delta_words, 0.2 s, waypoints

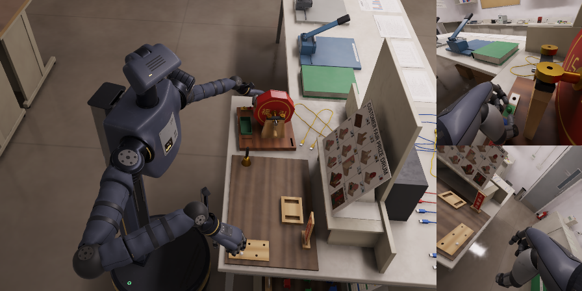R 59 1211 700, 0 100 0, 100 0 -7, 46, tips 15 5 125, 15 88 125, 6 44 74, -10 40 66, -21 39 59. L 268 1495 1692, 36 84 -41, -75 0 -66, 13, tips 17 -27 106, 17 -67 107, 7 -44 74, -10 -40 66, -22 -40 59. Base. Camera 1535, 1 73 69, 100 -2 0

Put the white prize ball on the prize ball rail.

R open 1t500499500m500500500r500500500l500501499 L up 9t500500500i500499500m500500500r500500500l500500500 B500500500
